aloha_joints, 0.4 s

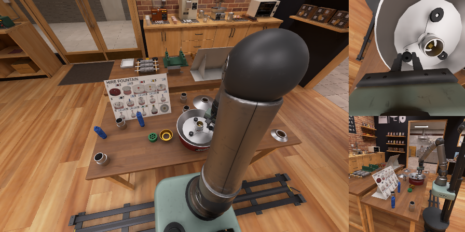R joints -3 12 -30 134 10 37 -165, 356 -141 128, 0 0 -100, 75 67 0, 27. Torso joints 443. Base. Camera 8 138 709, 63 -10 -77, -16 -99 0
[-0.060, 0.204, -0.516, 2.336, 0.169, 0.639, -2.883, 0.24, 0.443, 0.000, 0.000, 0.000]

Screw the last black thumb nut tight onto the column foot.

[-0.077, 0.234, -0.535, 2.345, 0.208, 0.608, -2.936, 0.00, 0.443, 0.000, 0.000, 0.000]
